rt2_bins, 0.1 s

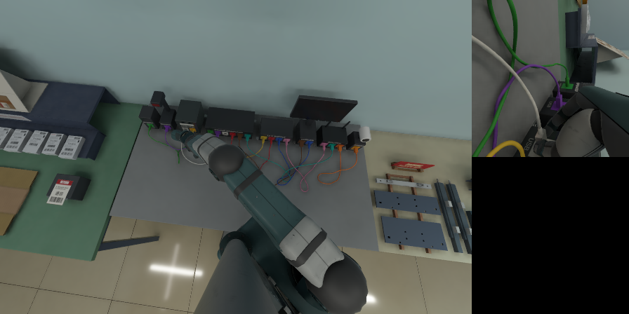R 91 758 46, 52 47 -71, -67 75 1, 3, tips 17 34 124, 16 58 126, 7 45 63. Base. Head 48 69. Camera -23 215 903, 24 27 -93, 74 -67 0

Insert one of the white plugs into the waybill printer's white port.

0 128 128 128 128 128 128 255 128 128 128 128 128 128 128 128 128 128 128 128 128 128
